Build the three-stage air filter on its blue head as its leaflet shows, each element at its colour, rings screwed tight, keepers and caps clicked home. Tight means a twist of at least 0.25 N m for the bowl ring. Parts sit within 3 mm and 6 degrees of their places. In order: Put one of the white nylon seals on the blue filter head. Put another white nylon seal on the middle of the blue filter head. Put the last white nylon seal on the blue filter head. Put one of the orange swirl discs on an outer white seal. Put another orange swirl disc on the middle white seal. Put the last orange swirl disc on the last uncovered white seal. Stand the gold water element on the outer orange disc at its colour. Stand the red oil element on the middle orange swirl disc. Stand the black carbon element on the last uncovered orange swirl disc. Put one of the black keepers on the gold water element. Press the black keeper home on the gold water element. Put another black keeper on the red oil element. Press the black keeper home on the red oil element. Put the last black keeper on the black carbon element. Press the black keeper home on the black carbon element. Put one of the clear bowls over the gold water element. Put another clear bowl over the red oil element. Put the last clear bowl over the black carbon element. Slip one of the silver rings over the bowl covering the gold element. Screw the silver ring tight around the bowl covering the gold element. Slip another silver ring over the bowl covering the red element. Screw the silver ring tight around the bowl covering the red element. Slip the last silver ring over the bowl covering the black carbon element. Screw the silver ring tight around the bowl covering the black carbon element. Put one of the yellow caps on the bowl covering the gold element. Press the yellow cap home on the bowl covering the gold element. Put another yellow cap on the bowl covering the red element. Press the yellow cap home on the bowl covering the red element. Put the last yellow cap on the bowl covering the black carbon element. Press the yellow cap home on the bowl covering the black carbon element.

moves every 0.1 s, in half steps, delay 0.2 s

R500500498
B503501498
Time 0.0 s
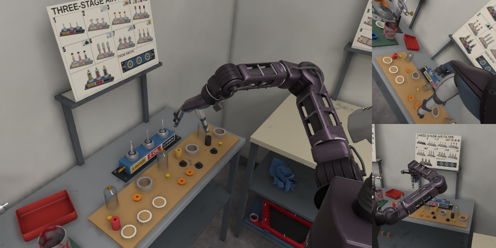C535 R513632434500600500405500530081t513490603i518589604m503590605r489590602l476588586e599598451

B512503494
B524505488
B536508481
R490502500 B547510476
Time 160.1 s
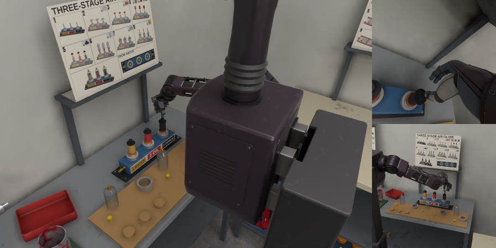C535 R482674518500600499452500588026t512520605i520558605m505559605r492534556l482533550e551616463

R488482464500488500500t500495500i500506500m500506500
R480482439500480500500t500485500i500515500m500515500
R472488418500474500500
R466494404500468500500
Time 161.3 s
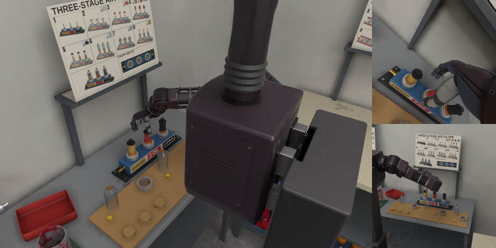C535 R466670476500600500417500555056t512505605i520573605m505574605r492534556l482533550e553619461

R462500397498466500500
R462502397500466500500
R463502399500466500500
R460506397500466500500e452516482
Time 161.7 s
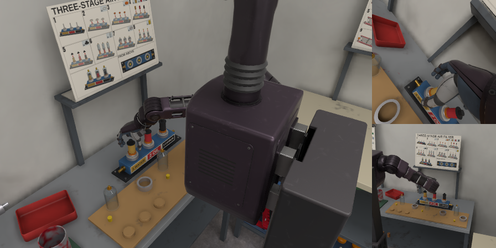C535 R459671457500600500407500536056t512505605i520573605m505574605r492534556l482533550e547624458

R462508397500466500500
R466518404500468500500
R470524416498472500500
R478530439498480500500
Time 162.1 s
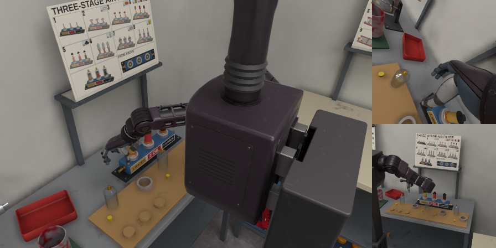C535 R451672437500600500401500513056t512505605i520573605m505574605r492534556l482533550e537628454

R488530464500488500500
R495520485
hold
hold
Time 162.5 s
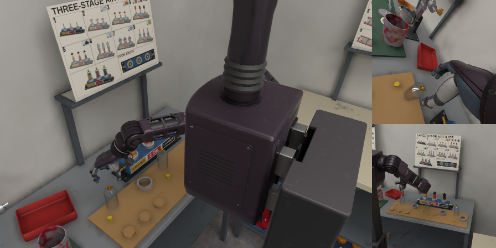C535 R445677422500600500400500495056t512505605i520573605m505574605r492534556l482533550e531632449

hold
hold
R500514498
R500526498
R502534498
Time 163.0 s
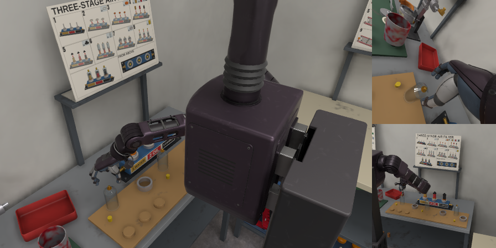C535 R445679421500600500400500494056t512505605i520573605m505574605r492534556l482533550e530632448

R500536498
R500536498
R500536498t501504500i500494500m500495500
R500532498
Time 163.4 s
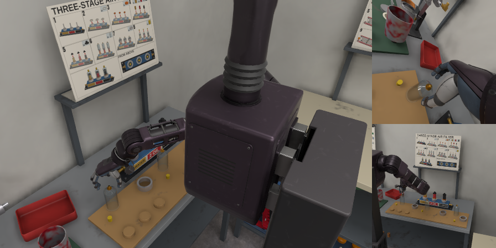C535 R445685421500600500400500494056t512505605i520573605m505574605r492534556l482533550e531634446

R502528498i500494500m500495500
R502518498t500504500i500495500m500495500
Ri500495500m500495500
Rt500504500i500495500m500495500
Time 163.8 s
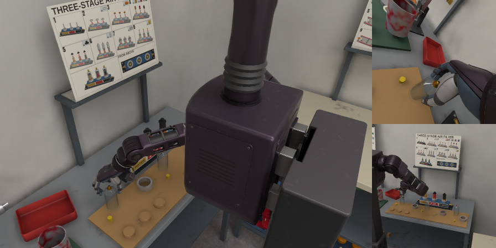C535 R445692421500600500400500494048t513508605i520568605m505569605r492534556l482533550e531636444

Rt500504500i500495500m500495500
Rt500499500i499501500m500495500
Rt500501500i499500500m500499500
Rt500507499i499498500m500498499r500500499l500500499
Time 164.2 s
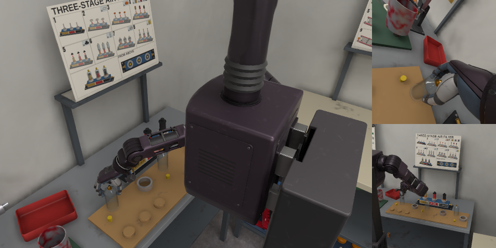C535 R445693421500600500400500494040t513511605i521563605m505564605r492534556l482533550e531637444

Rt501513498i500494499m500497498r500500497l500500498
Rt501515498i500493499m500494498l501500498
R500488498t500509499i500495499m500496499l501501498
R500468500i499495499r500500498l501501498
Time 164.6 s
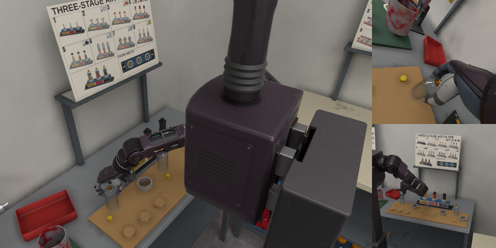C535 R445693421500600500400500494039t513512604i520563605m505563605r492534555l482533549e531637444

R502446514m500495499r500500498
R506434535500502500500t501509499r500500498l500500498
R510430557t501510499i499494499r500500498l500500498
R515434575500502500500t501511499r500500498
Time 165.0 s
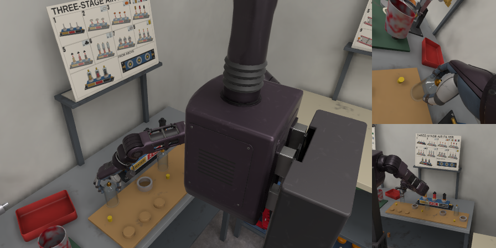C535 R445689421500600500400500494038t512512604i520563605m505563605r492534552l483534547e532635446

R517436586500504500500r500500498l500500498
R517440590r500500498e526444548
R517440588500504500500e526444544
R517442590500504500500r500501499l500501499
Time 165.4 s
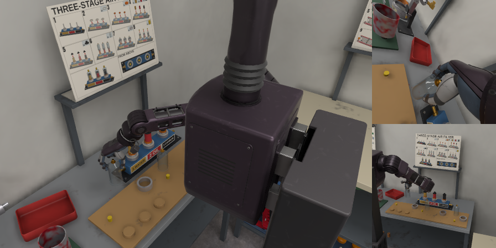C535 R448675434500600500400500496038t513512604i520563605m505563605r492534550l482534545e536626455

R517442590500504500500t501512498
R517442590500504500500i499493499m500494498r500501499
R517450588500504500500l500501499
R516468581500504498500t501512498r499501499
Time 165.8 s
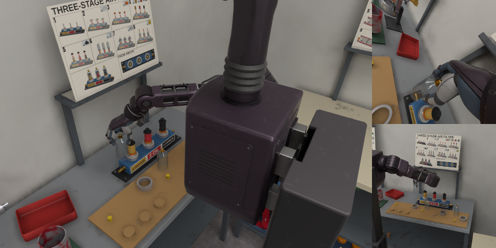C535 R452662456500600500400500499038t513512605i520563605m505563605r492534548l482534543e542615463

R510490561t502513498
R506512537m500495499
R503520516r500501500
hold
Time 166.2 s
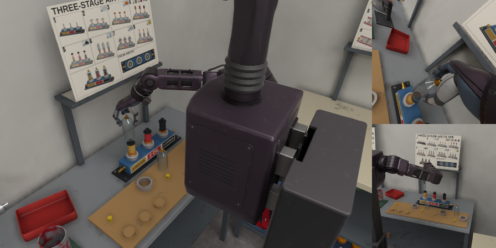C535 R455655471500600499400500501038t513512604i520563605m505562605r492535547l482535543e544609466

hold
hold
hold
hold
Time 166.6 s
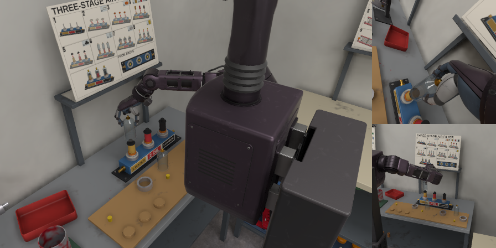C535 R455658475500600499400500501038t513512604i520563605m505563605r491536547l482535542e544610466

R499510496
R499522496t500513499
R499538496
R499546496
R499550496
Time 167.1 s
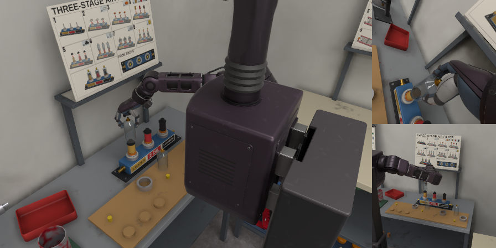C535 R455661475500600500400500501038t513512604i520563605m505563605r491536547l482535542e544611466

R502550498
R502546498
R499538496
R499526496
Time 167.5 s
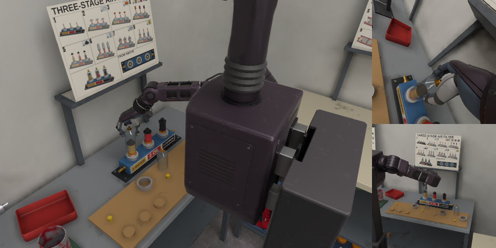C535 R455671475500600499400500501038t513512605i520563605m506563605r491536547l482535542e543615463

R500516498
R502512498
R502512498t501510498i500495499m500496499
Rt500503500i500498500m500499500
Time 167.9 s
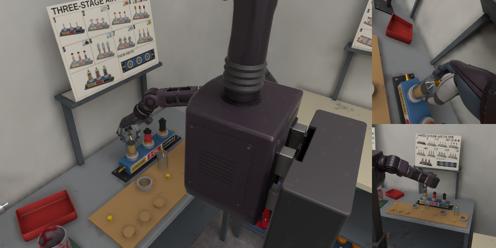C535 R455676475500600499400500501038t513512605i520563605m506563605r491536547l482535542e542618462

R500502498t500499500i500501500m500501500
Rt500497500i500503500m500503500
Rt500495500i500505500m500505500
Rt500492500i500510500m500510500r500498502l500499503
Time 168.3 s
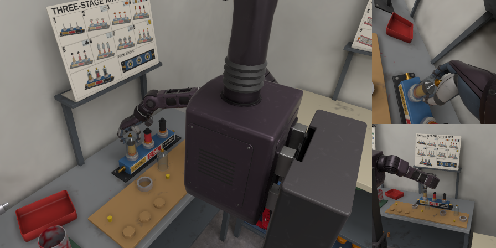C535 R455678475500600500400500501040t512511605i520563605m506563605r491536547l482535542e541619461

Rt500495500i500508500m500508500r500498503
Rt500498500r500498506l501498505
Rl500499502
Rl501498503
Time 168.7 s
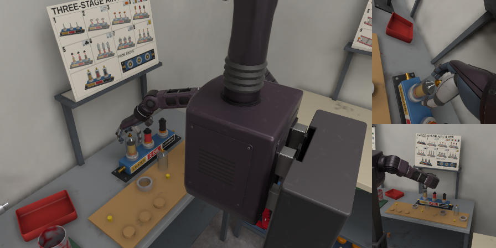C535 R455678475500600500400500501056t512504605i520573605m506573605r492534550l481534545e541619461

Rr500500502
Rr500500502l501499502
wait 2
R501480496l500501501
R501458496
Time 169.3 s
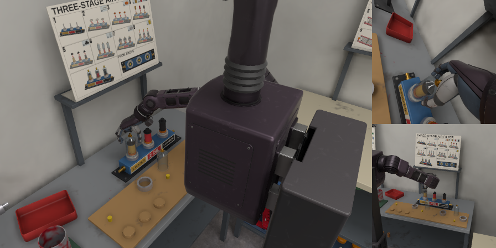C535 R455678475500600500400500501056t512504605i520574605m506573605r492534555l482532549e541619461

R500436498
R504428497
R521438494500506500500
R543458491500512500500
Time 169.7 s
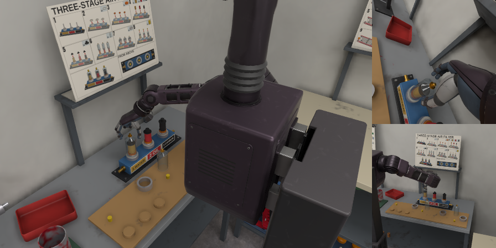C535 R455671475500600500400500501056t512505605i520574605m506573605r492534555l482533550e543616463

R569484488500520500500
R591504487500524500500
R599524485500526500500e591468501
R595538484500526500500
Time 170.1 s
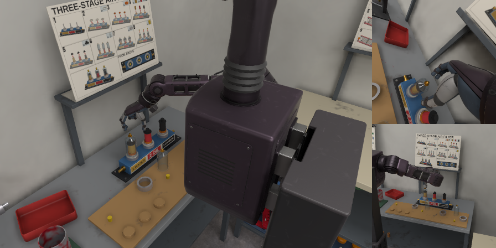C535 R463662474500600500400500510056t512505605i520574605m506573605r492534555l482533550e552611466

R575554485498522500500
R557564488498518500500
R533558492
R516544497500504498500
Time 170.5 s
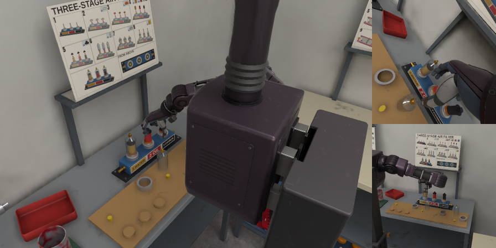C535 R480668471500600501403499525056t512505605i520574605m506573605r492534555l482533550e569606465

R504524497
hold
hold
hold
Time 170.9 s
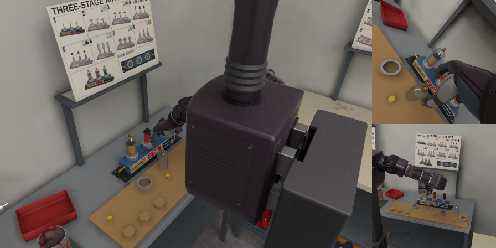C535 R487679470500600500405500532056t512505605i520574605m506573605r492534555l482533550e571609463

hold
R498512498
R498526498
R500534498
R500536498
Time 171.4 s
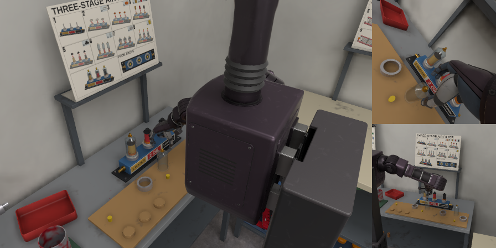C535 R487680470500600500405500531056t512505605i520574605m506573605r492534555l482533550e571610463

R500538498
R500536498t500504500i500495500m500495500
R500532498
R500528498i500495500m500495500
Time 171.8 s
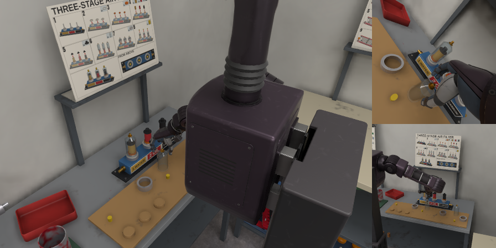C535 R486688470500600499405500531056t512505605i520574605m506573605r492534555l482533550e569614461

R500518498t500504500i500495500m500495500
Ri500495500m500495500
Rt500504500i500495500m500495500
Rt500504500i500495500m500495500
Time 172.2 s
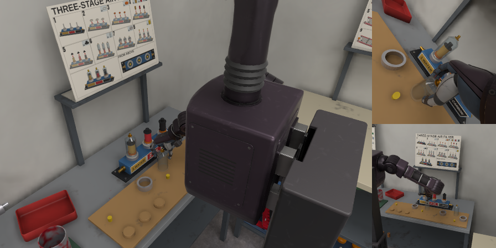C535 R487693470500600500405500531045t513509605i520567605m506567605r492534555l482533550e568617459

Rt500504500i500495500m500495500
Rt500502500i500499500m500499500
Rt501508499i499498499m500498499r500500499l500500499
Rt501514498i499496499m500496498r500500497l500500498
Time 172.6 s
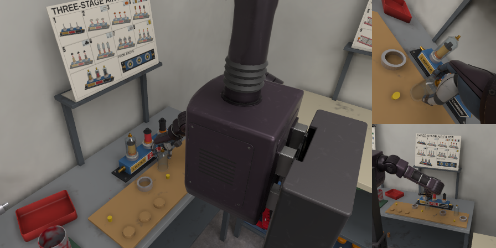C535 R486693470500600500405500531040t512510605i520563605m506563605r492534555l482533550e568617459

Rt501514498i499494499m500494498
R500488498t501514498i499492499m500492498l501500498
R500468498i499491499r500500498l501501498
R498446500r500500498
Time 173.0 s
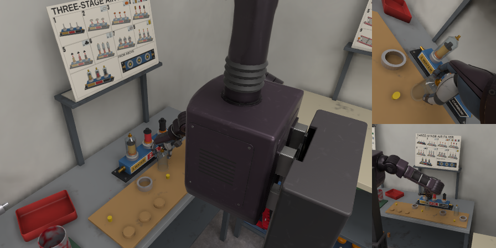C535 R487693470500600500405500531038t513513605i520563605m506563605r492534553l482533548e568617459

R496426503t500514498i499492499r500500498l500500498
R493416507
R488412512500502500500r500500498l500500498
R480414524
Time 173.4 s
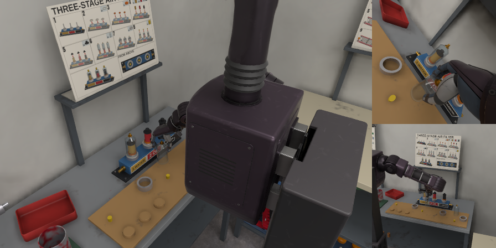C535 R486683471500600500405500532038t513512605i520563605m506562605r492534551l482534546e570612462

R471414535500502500500
R462420549500504500500t501514498r500501498l500501499
R452432563
R448450567500504500500
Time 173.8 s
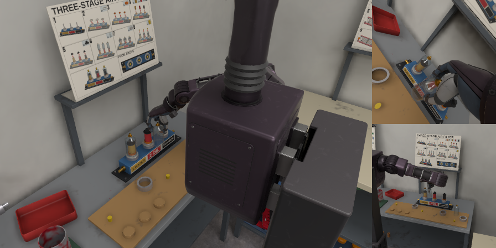C535 R482663477500600500406500533038t512512605i520563605m506563605r492534549l482534544e569604465

R450470565500506500500
R460492549
R475514531r500501499l500501499
R490520512
